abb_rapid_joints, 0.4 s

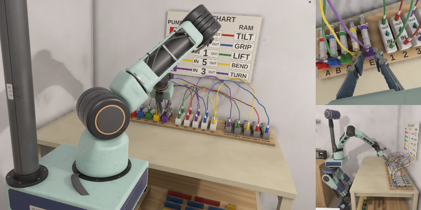R joints -136 -51 -120 107 -95 35 71, 669 -4 876, 58 0 -82, 0 -100 0, 28. Torso joints 296. Camera -521 -281 1295, 92 24 -31, 28 -96 7
MoveAbsJ [-136.1,-51.0,-120.2,107.0,-95.2,35.0,71.2], vmax, fine, tool0;
g_MoveTo 27.7;
Set_torso [296.3];

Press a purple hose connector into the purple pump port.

MoveAbsJ [-125.4,-39.1,-110.8,117.3,-85.4,33.9,68.4], vmax, fine, tool0;
g_MoveTo 48.8;
